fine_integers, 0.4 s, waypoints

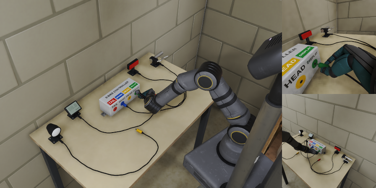R 573 119 38, 74 19 -65, 25 -97 1, 5, tips 14 26 105, 13 48 106, 5 38 52. Base. Camera -270 753 1067, 58 -43 -69, -59 -81 1
57261,11857,3814,-27425,-3538,-12662,451,1419,2584,10465,1338,4760,10552,543,3830,5226,0,0,0

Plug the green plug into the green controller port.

58251,12098,3757,-27431,-3647,-12534,0,1450,3407,10257,1475,3900,10248,542,3833,5217,-9,-1,0
